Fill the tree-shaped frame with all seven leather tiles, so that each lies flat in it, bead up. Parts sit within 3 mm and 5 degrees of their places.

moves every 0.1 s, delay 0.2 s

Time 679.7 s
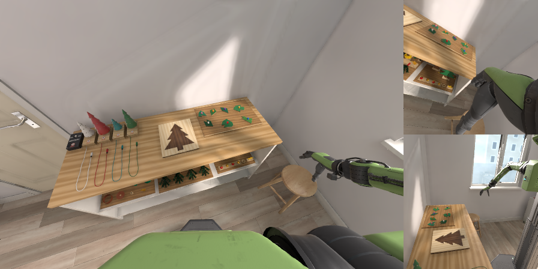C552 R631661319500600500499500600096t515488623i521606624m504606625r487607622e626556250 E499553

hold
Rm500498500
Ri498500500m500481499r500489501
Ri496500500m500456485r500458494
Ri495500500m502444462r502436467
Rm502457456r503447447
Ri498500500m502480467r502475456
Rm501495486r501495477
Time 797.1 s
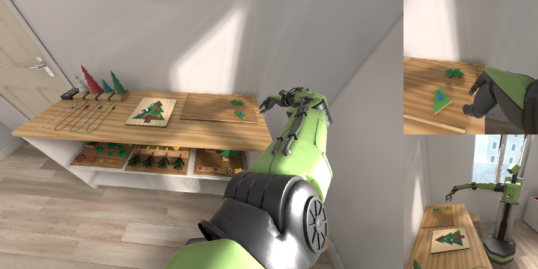C545 R590624422448585510519500598016t516525624i515568625m507544574r490540566e578566332 E451546

B490500495
B502500498
B513500497
B524500493
B534500489
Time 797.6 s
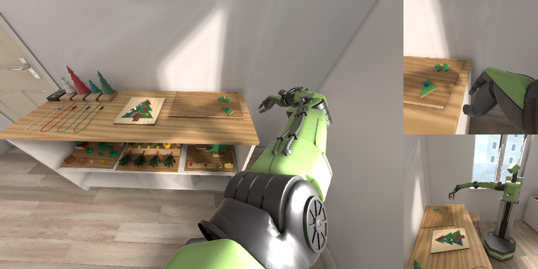C545 R590623422448585510519500598016t516525624i515568625m507544574r490540566e578566332 E451546

B543499485
B550499484
B558499484
R499500500 B563499484
B566499482
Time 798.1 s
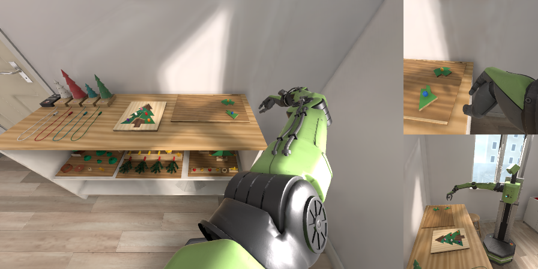C545 R590623422448585510519500598016t516525624i515568625m507544574r490540566e578566332 E451546

B568499482
B567499483
B566499483
B562499484
B557499485
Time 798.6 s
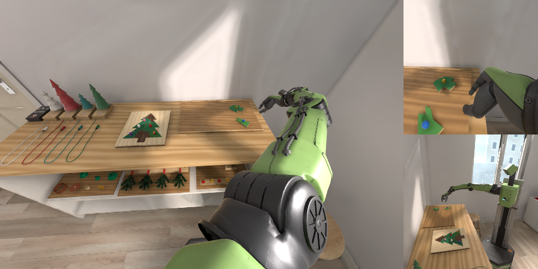C545 R590623422448585510519500598016t516525624i515568625m507544574r490540566e579566332 E451546

B551499487
B543499489
B534499492
B523500495
B513500498
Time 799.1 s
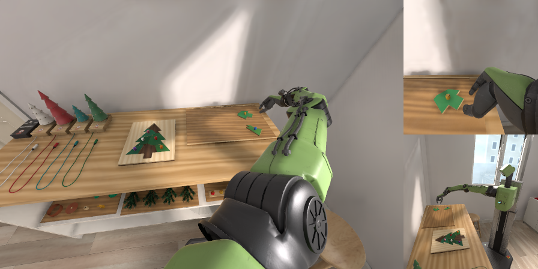C545 R590624422448585510519500598016t516525624i515568625m507544574r490540566e579566331 E451546

hold
hold
hold
hold
hold
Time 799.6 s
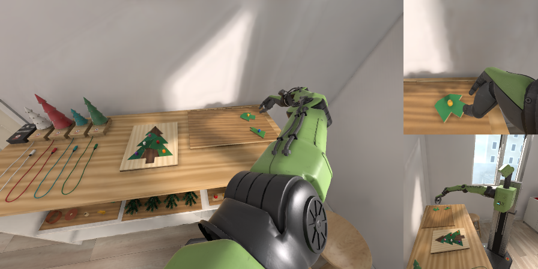C545 R590623422448585510519500598016t516525624i515568625m507544574r490540566e579566332 E451546

hold
hold
hold
hold
hold
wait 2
